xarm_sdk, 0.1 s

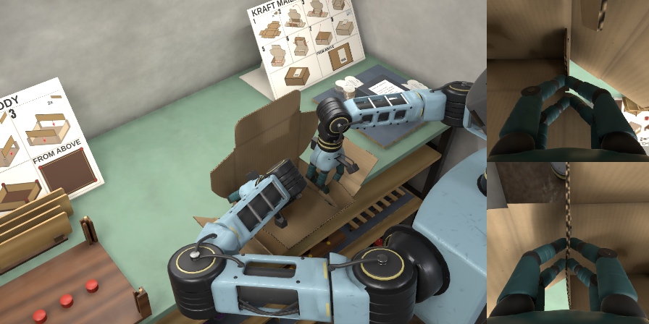R 465 -87 848, 0 0 -100, -2 100 0, 0, tips 18 -6 131, 19 8 131, -19 5 131, -19 -9 131. L 516 139 896, 61 1 -79, -2 100 0, 0, tips 18 2 130, 19 -9 133, -19 -3 131, -19 9 131. Base. Camera -136 660 1808, 57 -46 -69, -63 -78 0
right.set_servo_cartesian([464.7, -87.4, 847.7, 179.8, 0.0, -179.1])
right.set_gripper_position(0)
right.move_thumb(18.2, -6.1, 130.6)
right.move_index(18.6, 8.0, 130.8)
right.move_middle(-18.6, 4.9, 131.3)
right.move_ring(-18.6, -9.0, 131.1)
left.set_servo_cartesian([515.8, 139.5, 895.6, 180.0, 37.9, -178.9])
left.set_gripper_position(0)
left.move_thumb(18.3, 1.7, 129.9)
left.move_index(18.6, -8.8, 133.3)
left.move_middle(-18.6, -3.0, 131.0)
left.move_ring(-18.6, 8.8, 131.2)
base.move(0.0, 0.0, 0.0)

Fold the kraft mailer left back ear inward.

right.set_servo_cartesian([467.3, -85.7, 840.4, 180.0, 0.5, -179.1])
right.move_thumb(18.3, 0.9, 127.3)
right.move_index(18.6, -4.6, 125.0)
right.move_middle(-18.6, -8.2, 124.5)
right.move_ring(-18.6, 5.0, 124.6)
left.set_servo_cartesian([518.1, 140.3, 891.2, 179.9, 37.9, -178.9])
left.move_thumb(19.0, -1.9, 128.7)
left.move_index(18.6, 5.5, 127.3)
left.move_middle(-18.6, 5.5, 127.4)
left.move_ring(-18.6, -0.3, 127.6)
base.move(0.0, -0.1, 0.0)
